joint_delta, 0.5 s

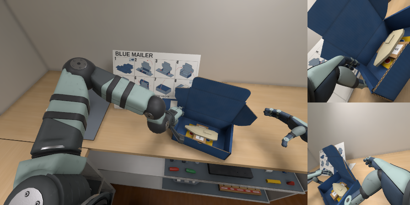R joints 91 59 77 78 9 -50 -27, 563 -197 991, -32 89 -34, 94 34 0, 81, tips 12 -31 89, 18 110 90, 3 110 91, -11 111 88. L joints 108 37 65 127 60 47 -13, 499 121 888, 24 -3 -97, -96 10 -24, 56, tips 11 -17 107, 18 -82 105, 3 -88 105, -11 -86 102. Torso joints 681. Base. Head 28 47. Camera 124 36 1414, 60 32 -73, 47 -88 0

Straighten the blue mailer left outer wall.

R499496500493500498501500t500500500i500500499m500499500r500500501 L485499492489482500483519t502518499i499494499m500504501r500499500 B500500500
